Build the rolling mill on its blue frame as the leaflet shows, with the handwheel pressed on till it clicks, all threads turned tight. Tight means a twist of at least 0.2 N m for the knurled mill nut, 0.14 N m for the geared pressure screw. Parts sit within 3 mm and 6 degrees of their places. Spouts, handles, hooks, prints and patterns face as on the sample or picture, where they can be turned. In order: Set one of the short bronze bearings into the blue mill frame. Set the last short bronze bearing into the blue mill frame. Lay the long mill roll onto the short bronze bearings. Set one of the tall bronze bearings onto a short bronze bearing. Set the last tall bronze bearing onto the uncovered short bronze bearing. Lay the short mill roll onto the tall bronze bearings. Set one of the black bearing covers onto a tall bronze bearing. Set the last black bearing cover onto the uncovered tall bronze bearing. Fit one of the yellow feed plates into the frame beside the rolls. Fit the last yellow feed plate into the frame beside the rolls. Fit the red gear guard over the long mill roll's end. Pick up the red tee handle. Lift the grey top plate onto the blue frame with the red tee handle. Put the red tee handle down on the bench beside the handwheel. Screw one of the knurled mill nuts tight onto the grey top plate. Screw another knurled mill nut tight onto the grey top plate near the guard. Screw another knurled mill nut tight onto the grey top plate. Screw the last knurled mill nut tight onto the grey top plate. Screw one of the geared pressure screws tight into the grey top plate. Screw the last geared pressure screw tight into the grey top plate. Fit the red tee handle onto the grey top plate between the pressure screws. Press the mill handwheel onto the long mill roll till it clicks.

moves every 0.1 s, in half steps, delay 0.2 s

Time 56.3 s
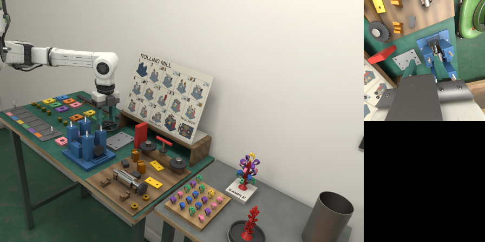C527 R446640505500600499425500434045e367582518

R593558493501524498500
R570576496501522498500
R546582497501520498500e547528484
R522570499503514499500
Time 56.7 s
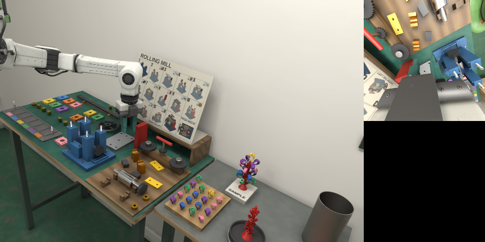C527 R465647504500600499416499447029e384585518

R507548500
R502522501501502498500
R499506502
hold
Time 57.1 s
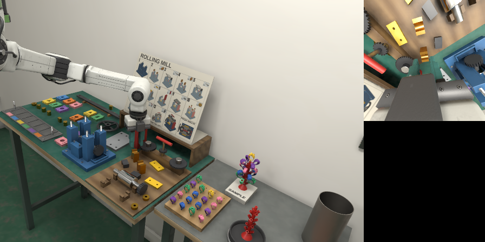C527 R472662503500600500410500456029e391591515

hold
hold
hold
R498520499
R498540499
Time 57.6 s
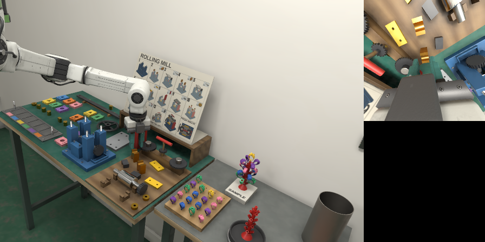C527 R472663504500600500410500456029e391591515

R501548498
R500540500
R500522500
hold
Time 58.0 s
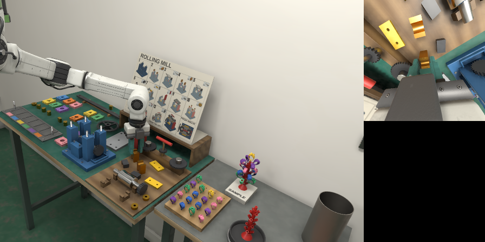C527 R472671504500600500410500456029e391594513

R500500500
R498500499500500500471
hold
hold
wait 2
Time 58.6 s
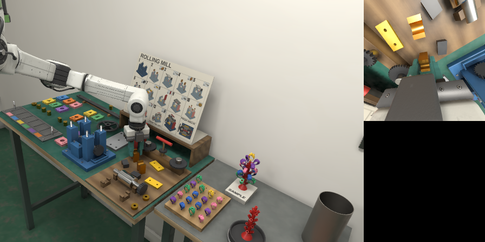C527 R472673504500600500410500456023e391596512

hold
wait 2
R500476500500502500500
R496452500500506500500
R478428498500524500500e477456523
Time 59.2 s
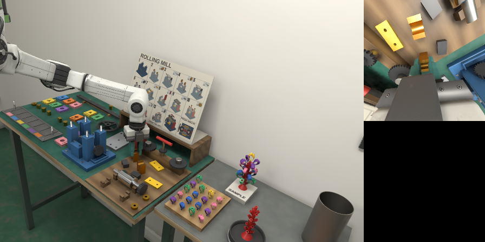C527 R472671503500600500410500456023e391595512

R455414494500544500500e457446528
R439410493500554500500e441442528
R430414492499556502500e434442523
R425418492499558502500e430442519
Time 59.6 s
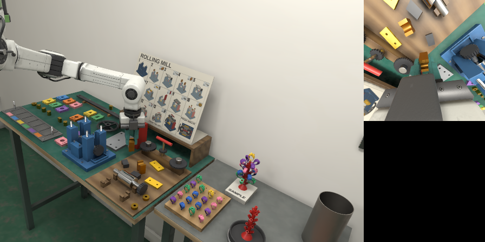C527 R465657503501600500403501477023e386588516

R423420493499558502500e429442513
R419424491499558502500e420444508
R416430491500558500500e418448500
R412446491500556500500e409458492
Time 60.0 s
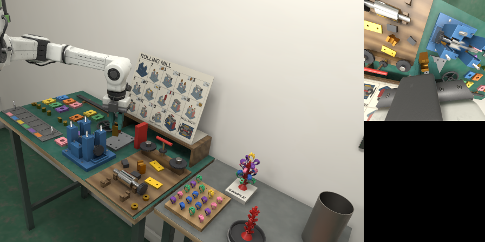C527 R449640501500600500402500519023e371576520

R415466490499550502500e412482484
R441498493499538502500
R472522497500526500500
R491522499
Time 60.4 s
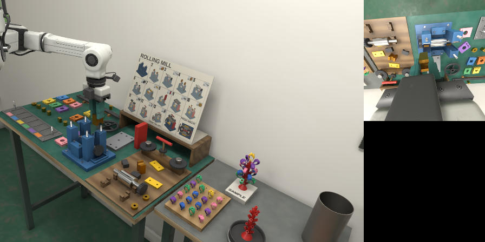C527 R431630499500600500416500555023e353568519

hold
hold
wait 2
R501516498500502500500
R499532497
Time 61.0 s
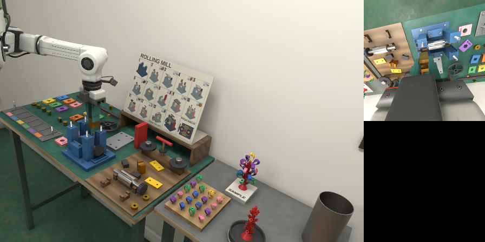C527 R429634499500600500421500561023e349570517

R498536499
R500528500
R500522500
R500516500
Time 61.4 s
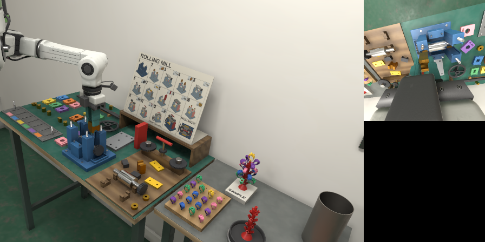C527 R429640499500600500421500562023e349574516

R500508500
hold
hold
hold
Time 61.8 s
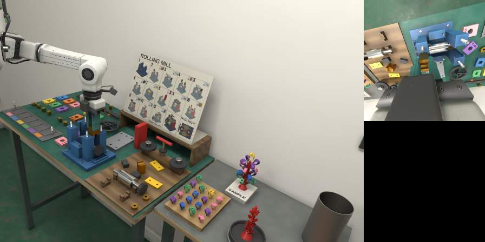C527 R429644499500600500421500562023e349575516

R500510500
R500522500
R498528499
R498526499
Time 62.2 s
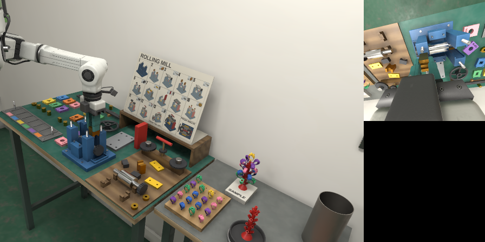C527 R429646499500600500421500562023e349577516

R495514504
R491502506
R489498507501494503500
R489500507501488503510
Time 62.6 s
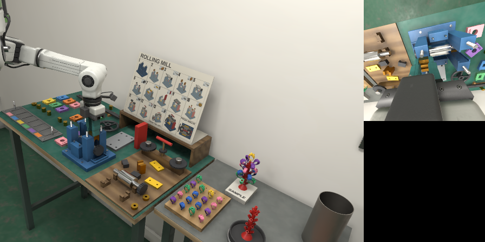C527 R429650499501600500421501562023e349579515

R487500506502484504504
R487500506502480504508
R485500505502478504500
R491498504501480503500
